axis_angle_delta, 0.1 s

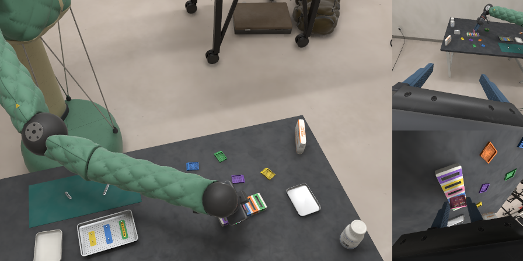R 1057 -370 63, 14 47 -87, -72 66 24, 39. L 734 315 323, 54 -64 -54, -81 -58 -13, 110. Camera 1169 -923 1135, -25 56 -79, 91 41 0

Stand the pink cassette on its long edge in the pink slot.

right rotation: 0.02 0.10 -0.99 0.2; gripper: 2.9
left position: 0.0 0.0 0.0
